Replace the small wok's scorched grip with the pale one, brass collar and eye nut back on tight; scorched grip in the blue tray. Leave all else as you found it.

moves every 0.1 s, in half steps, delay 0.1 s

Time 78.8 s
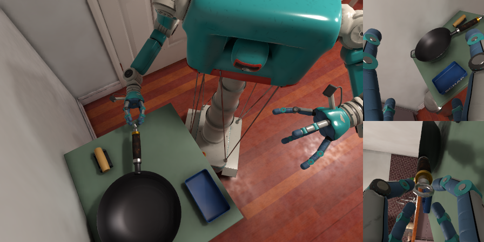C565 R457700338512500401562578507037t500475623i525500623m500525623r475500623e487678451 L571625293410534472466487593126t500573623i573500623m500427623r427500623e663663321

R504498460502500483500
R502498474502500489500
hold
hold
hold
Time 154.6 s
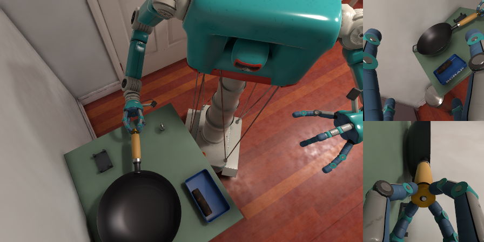C565 R457700331515500401430429490024t500481621i519500621m500518621r481500621e462671449 L583625291410534472466487593126t500573623i573500623m500427623r427500623e672662328

R501496496
R503502494
R501498496
R500492494
R500494494
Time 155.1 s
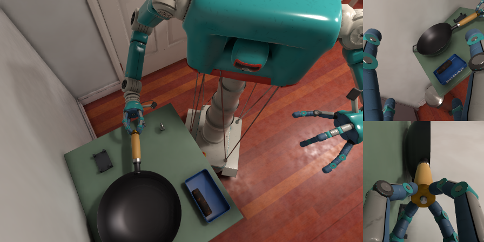C565 R458700329515500401430429489024t500481621i519500621m500518621r481500621e462671448 L583625291410534472466487593126t500573623i573500623m500427623r427500623e672662328

R501500493
hold
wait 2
Rt500507497i489500495m500490495r511500495
Rt500501500i499500500m500499500r501500500
Rt500498500i501500500m500501500r499500500
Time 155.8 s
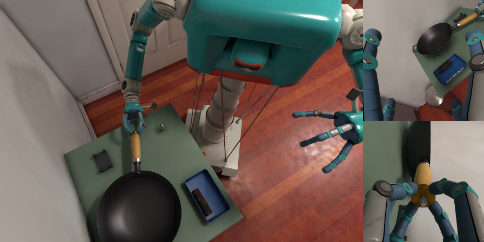C565 R458700328515500401430429489026t500480622i520500622m500519622r480500622e462672447 L583625291410534472466487593126t500573623i573500623m500427623r427500623e672662328

Rt500497500i502500500m500502500r498500500
R500498503t500496500i503500500m500503500r497500500
R499498507t500491500i510500500m500510500r491500500
R497496527t500487501i515500501m500515501r485500501
R499496545507500501500t500489501m500514501
R513490545527504506500t500492501i509500501
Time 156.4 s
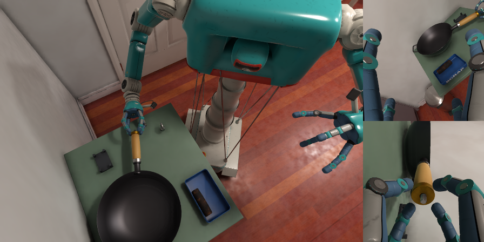C565 R457700332515500401430429489048t500469622i530500622m500530622r470500622e462669452 L583625291410534472466487593126t500573623i573500623m500427623r427500623e672662328

R531482529547508509500
R541480514558506508500
R544480506564502505500
R538484503565492501500i501500500e357398409
R535490500565484495500e363392377
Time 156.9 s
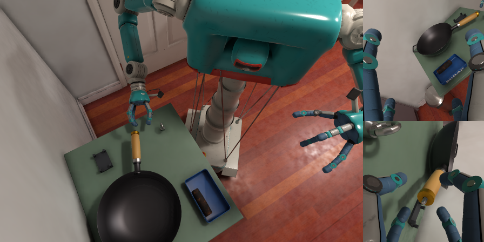C565 R467697338511546412434438459060t500463623i536500623m500536623r464500623e436646447 L583625291410534472466487593126t500573623i573500623m500427623r427500623e672662328

R530494501561478491500
R525496499556478490500
R523496497555486497500e457450385
R528496496561492505500e483512396
R538498497561498514500e502562390
